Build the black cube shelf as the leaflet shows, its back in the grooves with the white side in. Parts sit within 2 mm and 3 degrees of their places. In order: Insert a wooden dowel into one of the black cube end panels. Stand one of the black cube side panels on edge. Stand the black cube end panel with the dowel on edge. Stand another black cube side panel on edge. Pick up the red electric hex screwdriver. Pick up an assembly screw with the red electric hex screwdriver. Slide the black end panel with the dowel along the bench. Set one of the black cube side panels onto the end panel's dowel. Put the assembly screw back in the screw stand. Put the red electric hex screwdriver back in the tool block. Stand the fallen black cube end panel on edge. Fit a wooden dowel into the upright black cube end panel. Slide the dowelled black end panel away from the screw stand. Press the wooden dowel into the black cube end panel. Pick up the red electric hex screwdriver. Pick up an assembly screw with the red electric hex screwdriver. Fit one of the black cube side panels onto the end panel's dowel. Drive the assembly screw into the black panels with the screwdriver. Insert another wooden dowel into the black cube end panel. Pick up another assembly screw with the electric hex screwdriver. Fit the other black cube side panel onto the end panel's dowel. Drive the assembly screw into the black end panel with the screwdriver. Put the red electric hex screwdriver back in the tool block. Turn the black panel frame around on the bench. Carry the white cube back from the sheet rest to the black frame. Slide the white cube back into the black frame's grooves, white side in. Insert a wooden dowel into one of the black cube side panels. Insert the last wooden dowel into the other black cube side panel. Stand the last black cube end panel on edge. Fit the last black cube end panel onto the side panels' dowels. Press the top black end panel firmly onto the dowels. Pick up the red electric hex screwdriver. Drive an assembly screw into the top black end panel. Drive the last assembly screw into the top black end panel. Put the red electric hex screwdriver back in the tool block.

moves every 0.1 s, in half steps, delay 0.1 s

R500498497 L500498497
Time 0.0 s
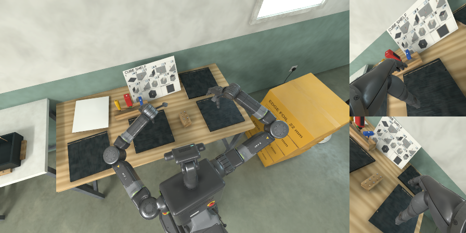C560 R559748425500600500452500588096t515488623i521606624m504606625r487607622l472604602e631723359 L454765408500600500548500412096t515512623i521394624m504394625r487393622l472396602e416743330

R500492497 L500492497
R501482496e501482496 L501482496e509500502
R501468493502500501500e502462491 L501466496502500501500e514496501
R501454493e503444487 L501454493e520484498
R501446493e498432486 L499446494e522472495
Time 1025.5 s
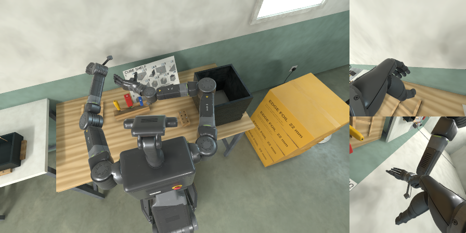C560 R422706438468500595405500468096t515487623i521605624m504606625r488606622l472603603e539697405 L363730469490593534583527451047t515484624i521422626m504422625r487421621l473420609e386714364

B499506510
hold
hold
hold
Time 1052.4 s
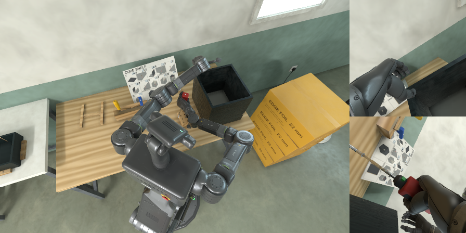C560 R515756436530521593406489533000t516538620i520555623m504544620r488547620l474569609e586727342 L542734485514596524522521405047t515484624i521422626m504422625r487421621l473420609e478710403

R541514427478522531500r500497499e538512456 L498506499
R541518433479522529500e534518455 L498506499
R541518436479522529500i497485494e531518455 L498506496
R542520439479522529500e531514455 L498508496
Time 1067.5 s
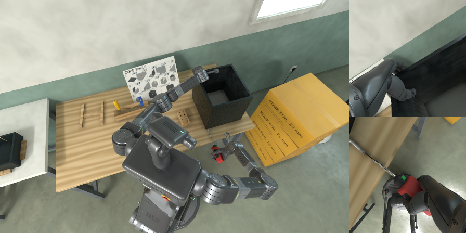C560 R562824358415550484546586522000t519538619i520551621m506531598r490537610l476547600e607743290 L543755485514596524522521405047t515484624i521422626m504422625r487421621l473420609e478721401

R497498503
R497496503
R497496503
hold
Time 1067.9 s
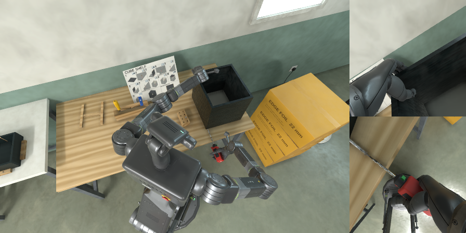C560 R562824358415550484546586522000t519538619i520551621m506531598r490537610l476547600e606743291 L543755485514596524522521405047t515484624i521422626m504422625r487421621l473420609e478721401

hold
hold
hold
hold
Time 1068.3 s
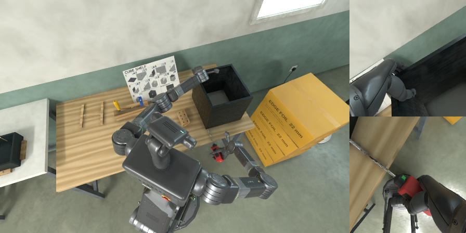C560 R561824359415550484546586522000t519538619i520551621m506531598r490537610l476547600e606743291 L543755485514596524522521405047t515484624i521422626m504422625r487421621l473420609e478721401

hold
hold
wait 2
R499498502
hold
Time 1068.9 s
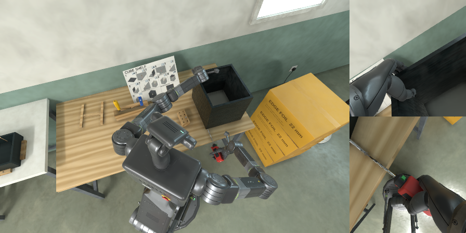C560 R561824359415550484546586522000t519538619i520551621m506531598r490537610l476547600e606743291 L543755485514596524522521405047t515484624i521422626m504422625r487421621l473420609e478721401

R498496499
R498494496
R499492494
R499492494
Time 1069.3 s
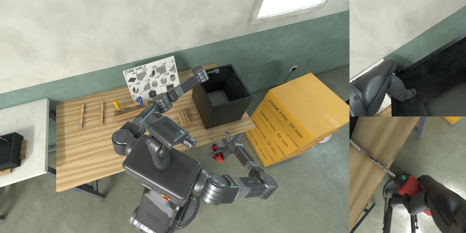C560 R562824358415550484546586522000t519538619i520551621m506531598r490537610l476547600e606743291 L543755485514596524522521405047t515484624i521422626m504422625r487421621l473420609e478721401

R499490494
R499488494
R499488494
R500488497
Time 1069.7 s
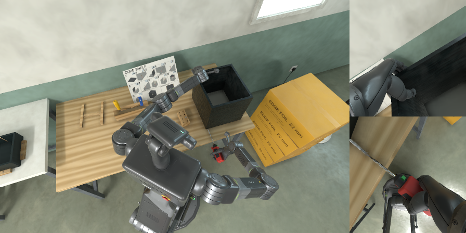C560 R562823357415550484546586522000t519538619i520551621m506531598r490537610l476547600e607742290 L543755485514596524522521405047t515484624i521422626m504422625r487421621l473420609e478721401

R500488497
hold
R498492499
hold
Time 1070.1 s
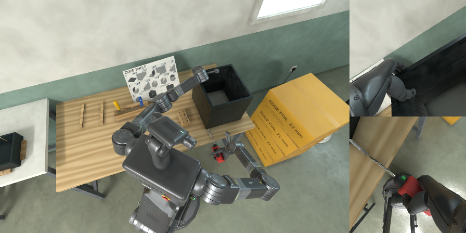C560 R562822357415550484546586522000t519538619i520551621m506531598r490537610l476547600e608742289 L543755485514596524522521405047t515484624i521422626m504422625r487421621l473420609e478721401

hold
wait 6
R498490499
R498480499e507486501
R500468497501498498500
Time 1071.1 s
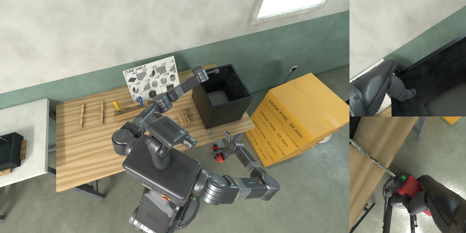C560 R562821357415550484546586522000t519538619i520551621m506531598r490537610l476547600e608742289 L543755485514596524522521405047t515484624i521422626m504422625r487421621l473420609e478721401

R500464497503498500500
R499460494503498500500
R500460497503498500500
R498458499503496500500
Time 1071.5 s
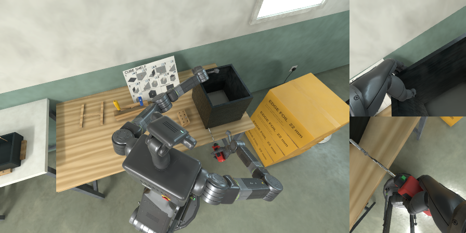C560 R562816357415550483545586524000t519538619i520551621m506531598r490537610l476547600e610738288 L543755485514596524522521405047t515484624i521422626m504422625r487421621l473420609e478721401

R499460502
R499462502503498500500
R497466503
R497474500
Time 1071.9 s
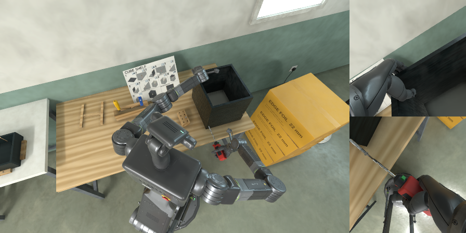C560 R562808357415550483545586526000t519538619i520551621m506531598r490537610l476547600e611735286 L543755485514596524522521405047t515484624i521422626m504422625r487421621l473420609e478721401

R497480500502498501500
hold
hold
hold
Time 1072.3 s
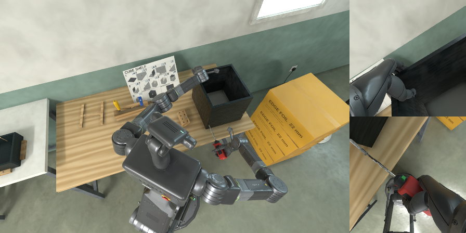C560 R562805357415549482544586527000t519538619i520551621m506531598r490537610l476547600e612734286 L543755485514596524522521405047t515484624i521422626m504422625r487421621l473420609e478721401

hold
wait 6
R497496500500500497500
R497494503
R496494505
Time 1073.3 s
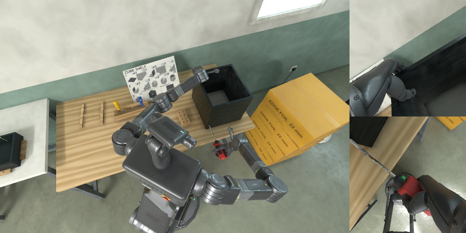C560 R562805357415549482544586527000t519538619i520551621m506531598r490537610l476547600e612734286 L543755485514596524522521405047t515484624i521422626m504422625r487421621l473420609e478721401

R497496507
R497496507
R495496509
R495496509
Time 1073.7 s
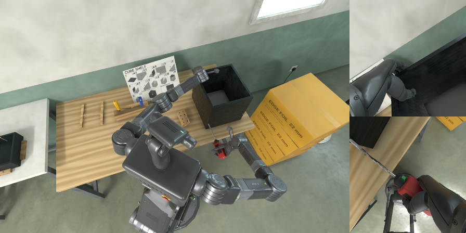C560 R562805358415549482544586527000t519538619i520551621m506531598r490537610l476547600e611734287 L543755485514596524522521405047t515484624i521422626m504422625r487421621l473420609e478721401

R494498511
R496498512
R494498513
R496498512
